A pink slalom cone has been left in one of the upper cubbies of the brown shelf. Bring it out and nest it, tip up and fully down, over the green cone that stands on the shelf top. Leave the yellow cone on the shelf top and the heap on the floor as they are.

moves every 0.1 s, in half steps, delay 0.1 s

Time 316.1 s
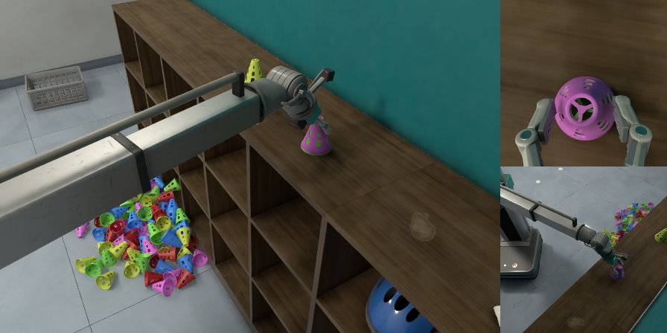C538 R540636464546577544569500428050e500598424

R495498495
R489498490
R477500481
R464498467501500498500
R451496456
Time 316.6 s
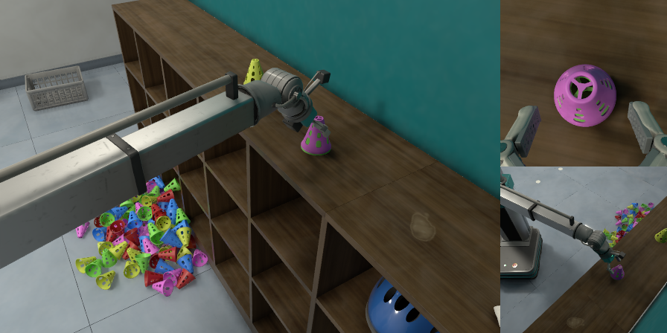C538 R536635461546577544569500428070e497598421

R442496446501500498500
R440498444
R445498449501498498500
R456498459
R466498469
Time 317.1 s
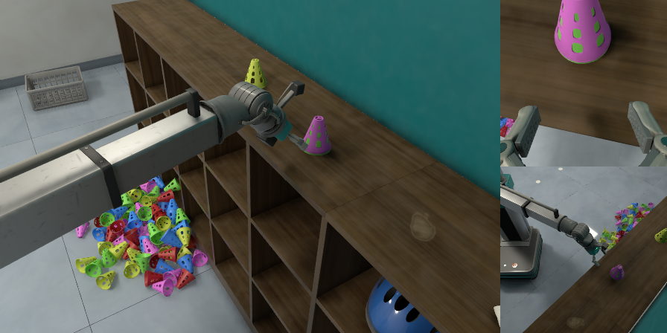C538 R521635446547575546570500428070e482598407

R479498480
hold
hold
hold
hold
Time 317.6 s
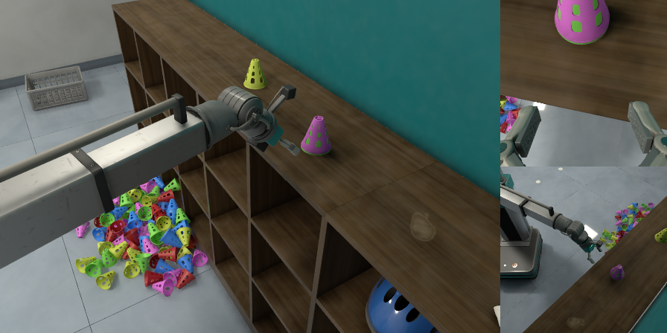C538 R517634443547575546570500428070e477597402

hold
hold
hold
hold
hold
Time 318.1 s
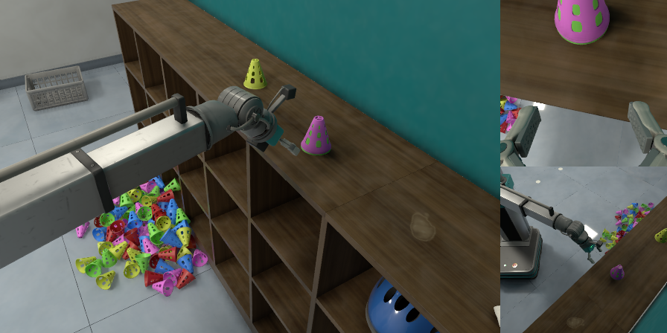C538 R517634443547575546570500428070e477597402

hold
hold
hold
hold
hold
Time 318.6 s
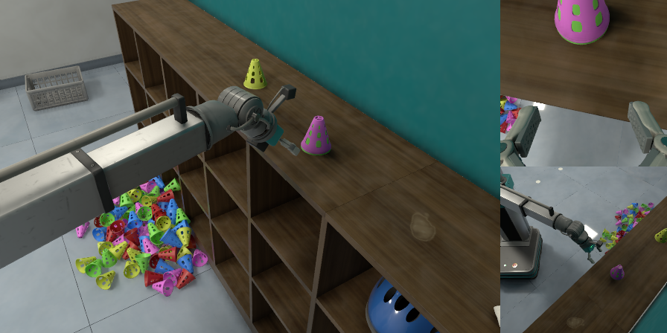C538 R517634443547575546570500428070e477597402

done
